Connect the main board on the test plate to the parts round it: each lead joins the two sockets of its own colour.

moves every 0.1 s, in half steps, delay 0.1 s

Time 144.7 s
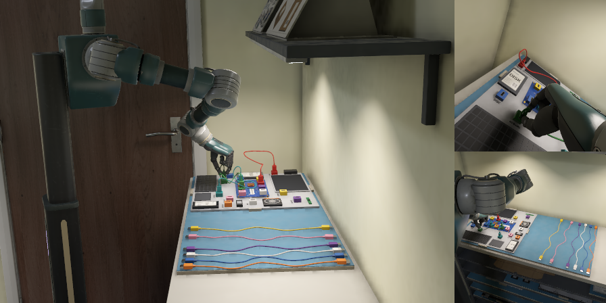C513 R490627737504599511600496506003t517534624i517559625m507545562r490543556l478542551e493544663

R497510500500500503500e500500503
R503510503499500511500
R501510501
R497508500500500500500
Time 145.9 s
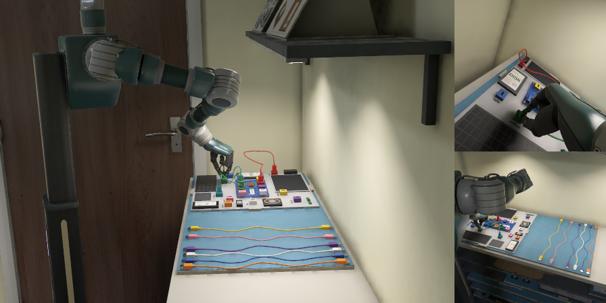C513 R490627737503599510600496506003t517534624i517559625m507545562r490543556l478542551e493543663

R499488490497496503500t499511496i501489496
R498494491499496501500t499507498i500493498
R499498496m500500501
Rr500500501l500500501
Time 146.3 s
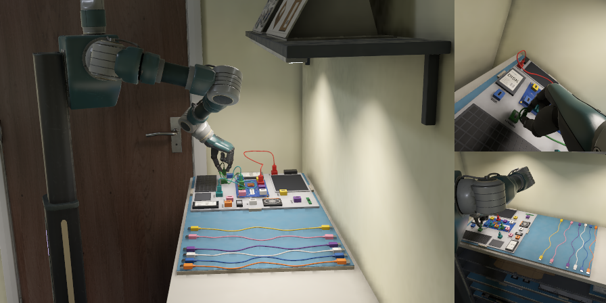C513 R491624735501600509600498509004t516533624i516559625m507545562r490543556l478542551e494541660

hold
hold
R495500507506500500500
R494502511513500499500e500502494
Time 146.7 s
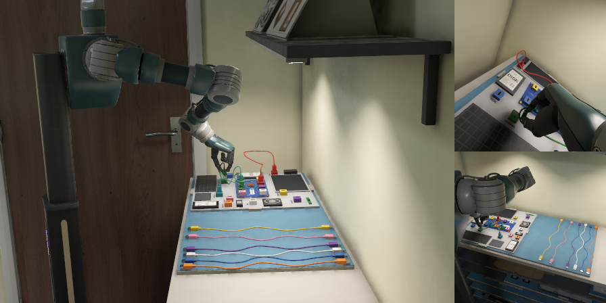C513 R491624735501600509600498510004t516533624i516560625m507545563r490543557l478542551e494541660

R494506511518498500500
R494508511520498498500
R495508507516498499500
R496508504510498499500
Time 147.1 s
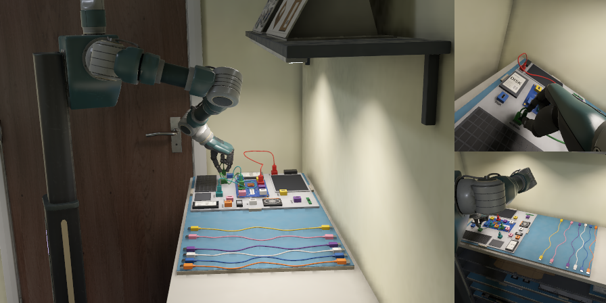C513 R490625738502598520599496510004t516533624i516560625m507545563r490543557l478542551e494542657

R499506501
R500506500
hold
R497504500
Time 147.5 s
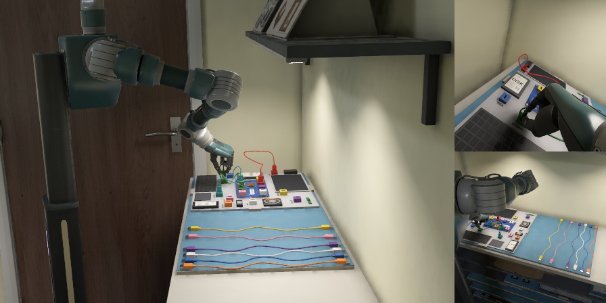C513 R490626738502597525599495511004t516533624i516560625m507545563r490543557l478542551e493544656

R499504501
R501506501t500509498i501491498
R500506500t501510497i502490497
R497506500t500512497i502488496r500500499
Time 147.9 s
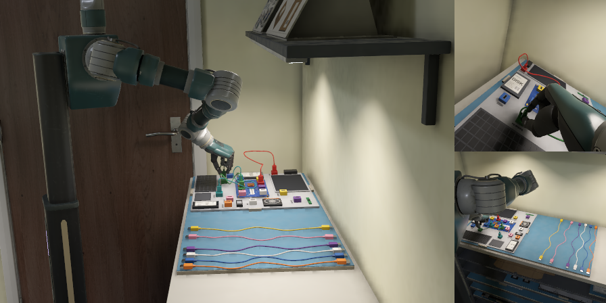C513 R491626738502597525599495511004t516533624i516560625m507545563r490543557l478542551e493544656

R497506500t501514496i503485495
R499506501t501515495i503484494
R497508503492500500500t501517494i503483493l501500499
R496508504483500499500
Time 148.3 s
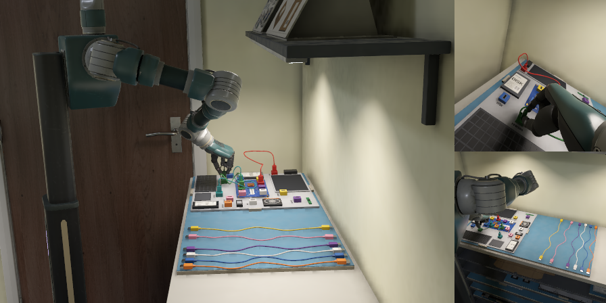C513 R491627738502597525599495511003t516534624i517559626m507545563r490543556l478542551e493545656

R496508504479500500500m500500499
R497508503480500499500e500490533
R497508500486500499500
hold
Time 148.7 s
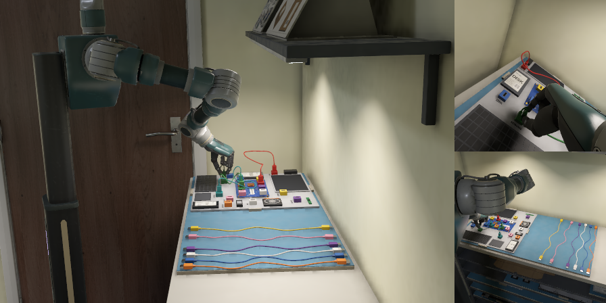C513 R491627738502599513599496511003t516534624i517559625m507545563r490543556l478542551e493543661

R497508497
hold
hold
R496492501t501521493i502479492m500500501l500500501
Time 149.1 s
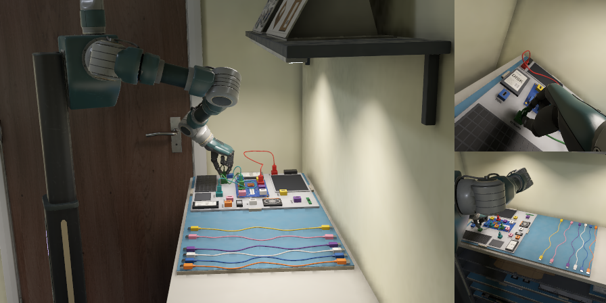C513 R491627738502599511599496511003t516534624i517559625m507545562r490543556l478542551e493542662

R496478501501500501500t503532485i505469484r500500501
R497472494510502505500t504536482i507465481
R498476486516504509500t504524487i505477487r499500500
R498486480519506510500t501493503i498507503m499498511r500497510l501497508
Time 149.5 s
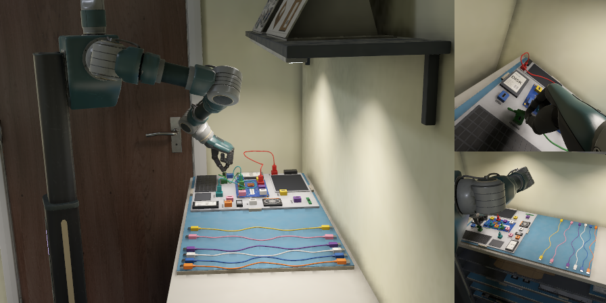C513 R490624738501599513599498511000t514544621i517549622m507545563r490543557l478542551e494541660

R498494483515504508500t503496503i499504503
R499498490508502503500t502499503
Rt502503501i500498501r500500502
Ri501495500
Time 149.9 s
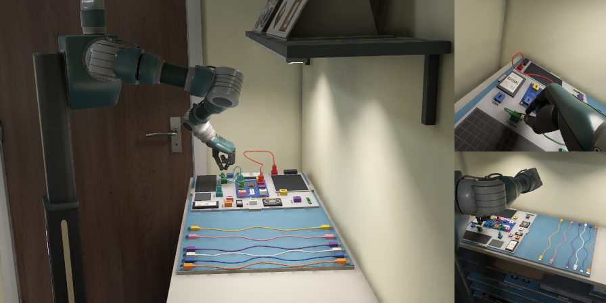C513 R491622734496597524600502508000t514540624i516554625m506543573r490540566l479539559e494541651

Rt502518493i503481492m500500498r500500498l500500499
Rt504528487i506471486m500500497r500500497l501500497
Rt501508498i500495498m500500497r500500497
Rt501501500i497503501m500500497r500500497l501500497
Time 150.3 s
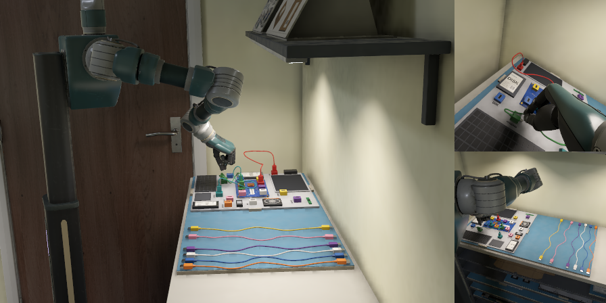C513 R491622735496597524600502508000t514541624i520548625m506543572r490540564l479539558e494541651

Rt503503499i500499500m500500499r500501499l500501499
Rt502505498i501496498m500500499r500501499
Ri501495498m500500499r500501499
Rl500500499
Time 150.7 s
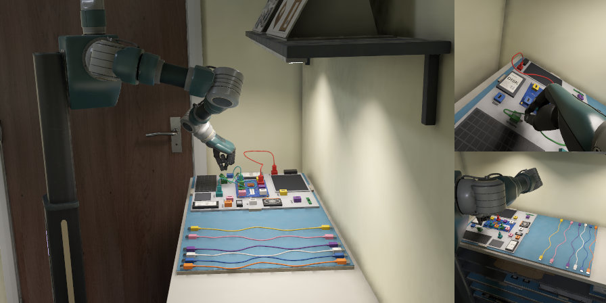C513 R491622735496597524600502508000t513541624i517552626m506543570r490541562l479540556e494541651

hold
Rm500501499
hold
Rt502504499i501496499r500500499
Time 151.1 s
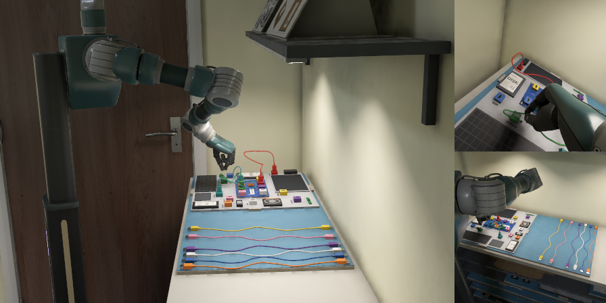C513 R491622735496597524600502508000t513542624i517552626m506544569r490541561l479540555e494541651

hold
hold
Rt501503498
hold
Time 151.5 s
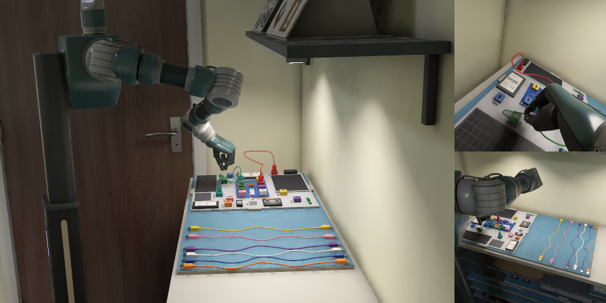C513 R491622735496597524600502508000t514542624i518552626m506544568r490541561l479540555e494541651

hold
Ri500497499
Rt501504499
hold
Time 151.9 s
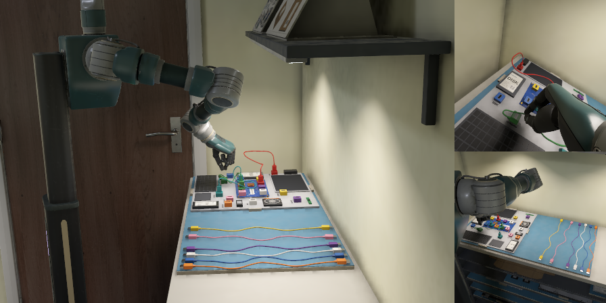C513 R491622735496597524600502508000t513541623i518552626m506544568r490541560l479540555e494541651

hold
hold
hold
hold
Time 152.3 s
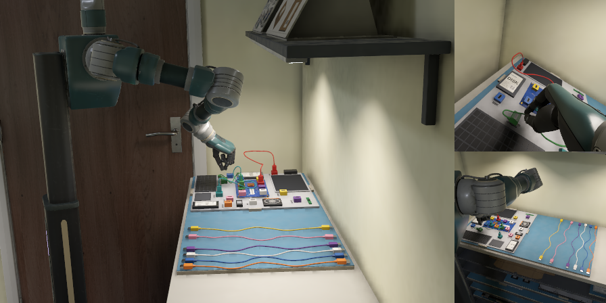C513 R491622735496597524600502508000t513541623i518552626m506544568r490541560l479540555e494541651

hold
R499496501t501503499
R499486501t501498500i500502500m500499501r500500501l500500501
R496476501t501489500i499511501m500499504r499500503l500499502
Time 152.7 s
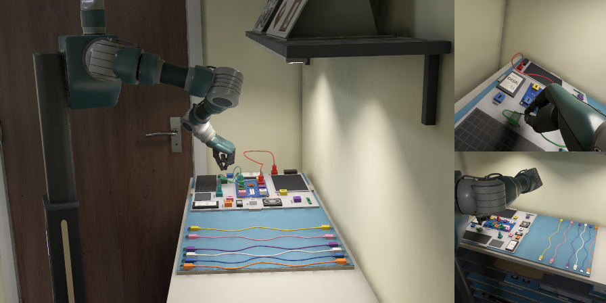C513 R491622735496597524600502508000t513541623i518552626m506544568r490541560l479540555e494541651

R494464503496502498500t501484500i498517500m500500505r499500504l501498503
R494454505489504497500m500500505l501499503
R494440511478506493500m500500502r500500502e507458547
R492434512468506491500t500498500i499503500m500500501r500500502e505448568
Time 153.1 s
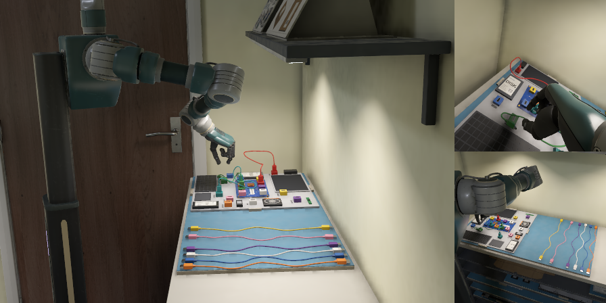C513 R490615735498598521600501506012t514528624i516566626m506544573r490541564l479538558e495538652

R488432514464508490500l500501501e500450575
R485442513462508488500t500501501i499500500e491462583
R479472516462508488500e482484591
R476504519462510491500e474504596
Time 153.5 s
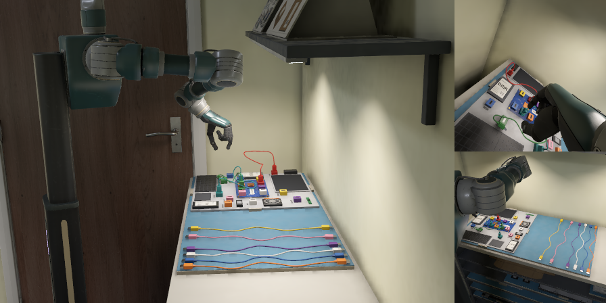C513 R489602736505600496600495502016t514525624i516569626m506544574r490541566l479539559e495528667

R481536517462510491500
R486552515464508490500
R491562511465508491500e459558569
R492560510468508491500e459568553
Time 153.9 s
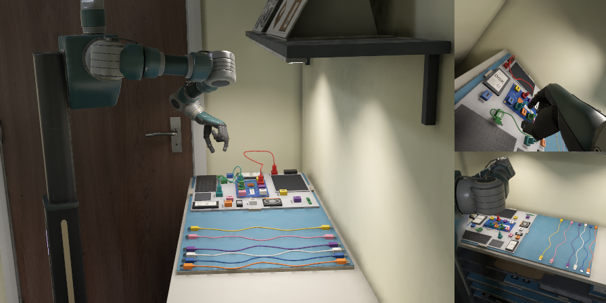C513 R486607738510595469599489498015t514526624i515569626m506544574r490541566l479539559e489532685

R493556507473506494500t501501500e461570538
R493548504480504496500e466562522
R496540501e475548511
R496532501496500498500e484534501
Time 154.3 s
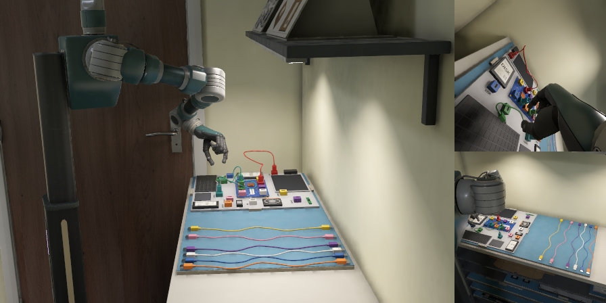C513 R485619739512586451599484496014t515527624i515569626m506544574r490541566l479539559e481546694

R497518500e493520498
hold
hold
hold
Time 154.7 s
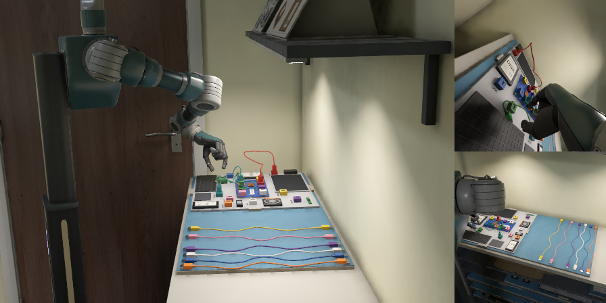C513 R485623739512585449599484496014t515527624i515569626m506544574r490541566l479539559e479550695

R497476500t500501500
R497448500t500506499i500495499m500500499r500500499l500500499e514468498
R499418499503502500500t500502500i500499500m500500501r500499500l500499500e526428499
R502398496507504502500t500502500i500499500m500500501e531398499
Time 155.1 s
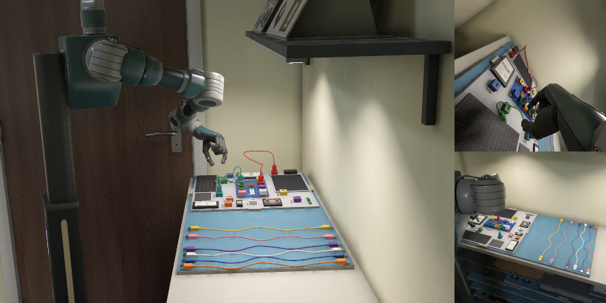C513 R484616739512585449599483496010t515530624i515567625m506543574r490541566l479539559e480547694

R502386490512508508500t500505499i500495499m500500499r500500499l501500499e535396482
R504396480518512511500t500501500i499500500m500500499r500501500l500501500e536400462
R511454455523514511500t500504499i500496499m500500499r500500499l500501499e536424444
R515524436523514511500t500496501i500502501m500500501r500500501l500500501e534478427
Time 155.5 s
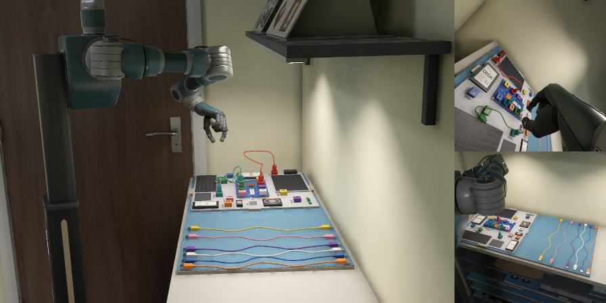C513 R485595737505591459599489488007t515533624i515565625m506543573r490541565l479539559e487527690

R513570440521514511500e527526428
R509586457518512508500e516544446
R504580475515508505500
R501566486510506502500
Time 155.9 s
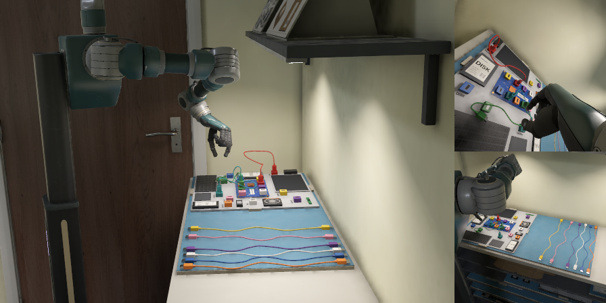C513 R488610726496596472598498478011t515529625i515567626m506543574r490540566l478539560e493528677

R499546493
R497534494e496532493
R499530499
R499532499
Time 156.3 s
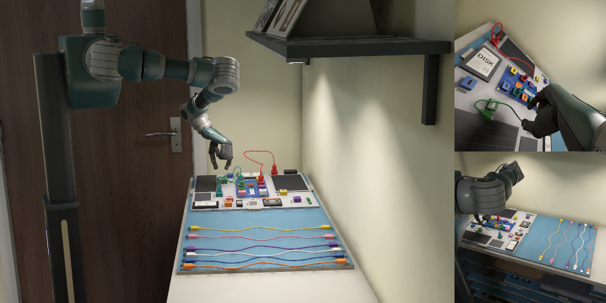C513 R488619724494597475597500476011t515529625i515567626m506543574r490540566l478539560e493535674

R499532501
R496530501
R497526503
R496520501
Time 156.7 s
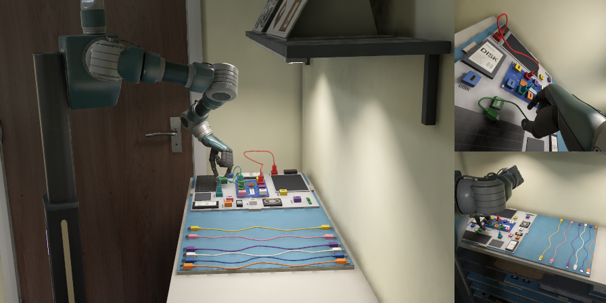C513 R488626724495597475597499476011t515529625i515567626m506543574r490540566l478539560e491540674

R497516500
R499510501
hold
hold
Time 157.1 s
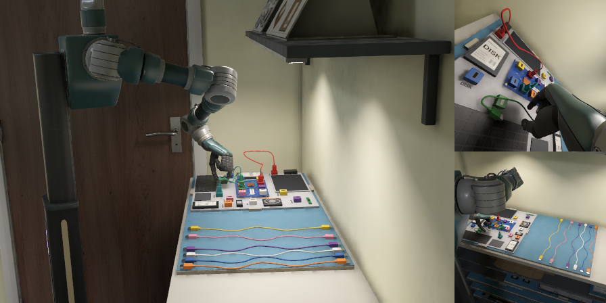C513 R488629724495597475597499476011t515529625i515567626m506543574r490540566l478539560e491542674

R497500500t500504500i500497500
Rt500506500i500495500
Rt500506500i500495500
Rt500505500i501495500
Rt500505500i501495500
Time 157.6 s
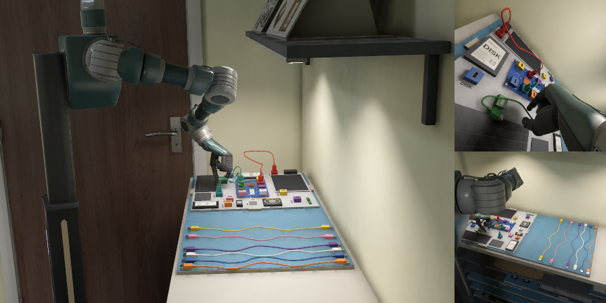C513 R488629724495597475597499476004t515534625i515563626m506543574r490540566l478539560e491542674

Rt500505500i501495500
Rt499505500i500494500
Rt499505500i500494500
Rt500506500i501493499
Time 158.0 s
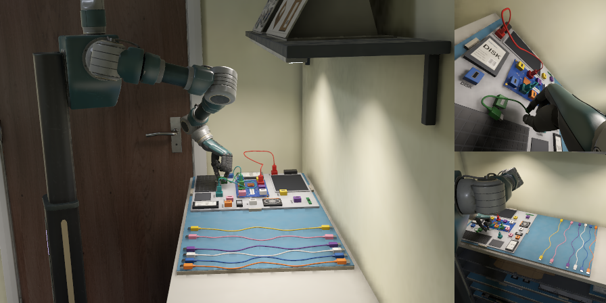C513 R488629724495597475597499476000t515540625i516557627m506543574r490540566l478539560e491542674

Rt500506500i501492498
Rt500505499i500496499
Rt501508497i502490497m500500499r500500499l501500499
Rt501513496i502485495m500500497r500500497l501500497
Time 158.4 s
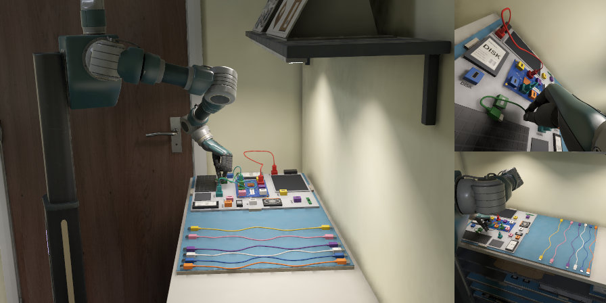C513 R488629724495597475597499476000t515542626i516554626m506543574r490540566l478539560e491542674

Rt501515495i503483494
Rm500500497r500500497l501500497
Rm500500497r500500497l501500497
R497498503m500500497
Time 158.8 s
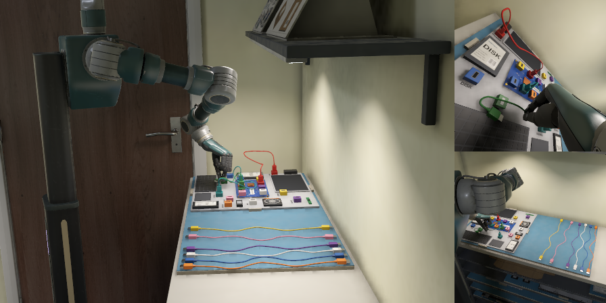C513 R488629724495597475597499476000t517542626i520552626m506544571r490540563l479539557e491542674

R497486503t499516494m500500497r500500497l500500498
R497470500m500500497r500501497l500500498
R499448496m500500497
R500432492t499517494i499484493m500500497r500501497l500501498e515454484
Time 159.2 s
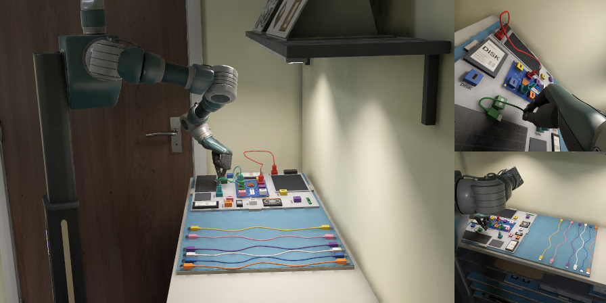C513 R488626724495597476597499476000t518542626i521551626m506544567r490540560l479539554e491541674

R505428479m500500497e519446470
R510432467m500501498r500501498
R514446450499500501500i503485494l500501499
R517460439m500501499r500501499
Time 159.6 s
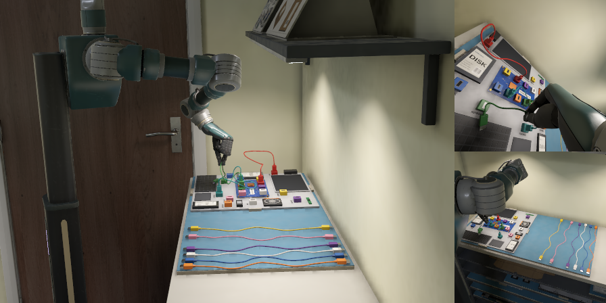C513 R490612720495597476597499477000t515541626i517551625m506544564r490541557l479540552e495531668

R519472432r499501499l500501499
R519478429500500500500l500501500e507468424
R521484427
R522486426r500501500
